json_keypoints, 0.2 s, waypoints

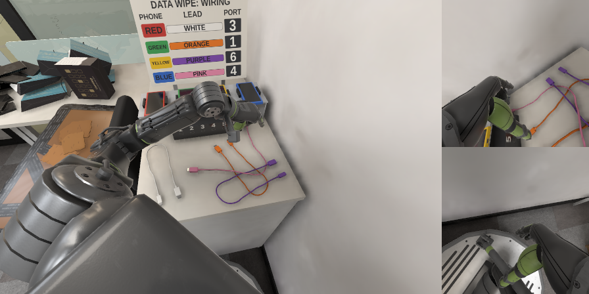R 43 -219 411, 13 57 -81, 9 -82 -57, 96, tips 15 -12 123, 21 106 124, 4 106 125, -13 107 122, -28 104 102. L 475 231 1009, 24 10 -97, -84 53 -16, 71, tips 15 12 123, 15 -105 124, 6 -43 74, -10 -40 66, -21 -39 59. Base. Head 37 50. Camera 82 47 1433, 52 38 -77, 60 -80 0
{"right": {"points": [27.8, -287.7, 508.2, 37.7, -171.3, 444.0, 48.2, -266.3, 378.3], "thumb": [15.0, -12.1, 123.1], "index": [21.1, 105.7, 124.2], "middle": [4.0, 106.4, 125.3], "ring": [-12.5, 106.7, 121.6], "little": [-28.1, 104.4, 102.2]}, "left": {"points": [445.8, 219.2, 1125.0, 436.9, 255.1, 1002.2, 512.9, 207.4, 1016.3], "thumb": [15.1, 11.5, 123.1], "index": [15.1, -105.1, 123.9], "middle": [6.3, -43.4, 74.0], "ring": [-10.1, -40.3, 65.7], "little": [-21.5, -39.0, 59.3]}, "base": [0.0, 0.0, 0.000], "head": [0.639, 0.873]}

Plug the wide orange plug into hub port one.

{"right": {"points": [26.8, -288.0, 508.1, 37.4, -171.6, 444.2, 47.8, -266.4, 378.3], "thumb": [14.9, -12.0, 123.1], "index": [21.1, 105.6, 124.2], "ring": [-12.6, 106.7, 121.6]}, "left": {"points": [438.2, 232.6, 1115.3, 440.2, 261.7, 994.5, 494.4, 227.6, 1004.5], "thumb": [15.2, -8.9, 124.2], "index": [15.1, -89.9, 125.6], "middle": [6.2, -43.0, 74.1], "ring": [-10.2, -40.5, 65.3], "little": [-21.5, -39.3, 59.1]}, "base": [0.5, -0.1, 0.000], "head": [0.630, 0.871]}
